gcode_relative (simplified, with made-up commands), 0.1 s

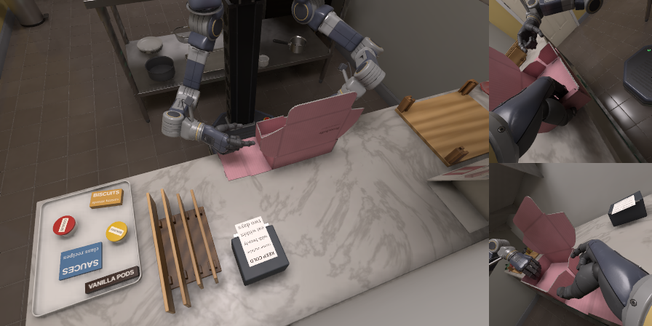R 518 -208 912, -9 96 -26, 99 12 10, 50, tips 15 3 125, 15 91 126, 6 44 74, -10 40 66, -22 39 60. L 510 87 855, 1 5 -100, 9 99 5, 4, tips 15 -41 122, 20 -60 124, 4 -59 123, -12 -58 120, -27 -59 109. Base. Camera 1029 -407 1567, -52 20 -83, 33 94 3

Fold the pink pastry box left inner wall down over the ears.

T1 G91 G1 X-8.0 Y-10.8 Z1.0 A-5.6 B-2.1 C2.2 S49.8
T2 G91 G1 X0.0 Y0.0 Z0.0 A0.0 B0.0 C0.0 S0.0
